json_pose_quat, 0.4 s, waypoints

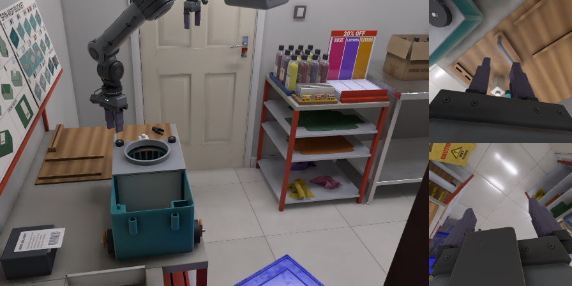R 502 -329 389, 0 0 -100, 0 -100 0, 94. L 287 537 193, -2 4 -100, 99 -12 -2, 35. Base. Camera -586 1430 795, 41 -78 -48, -88 -48 4
{"right": {"position": [0.502, -0.329, 0.389], "rotation": [0.000, 1.000, -0.001, 0.000], "gripper": 0.094}, "left": {"position": [0.287, 0.537, 0.193], "rotation": [0.022, -0.750, -0.661, -0.008], "gripper": 0.035}, "base": [0.000, 0.000, 0.000]}

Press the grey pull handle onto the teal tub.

{"left": {"position": [0.303, 0.524, 0.181], "rotation": [0.029, -0.583, -0.812, -0.004]}}
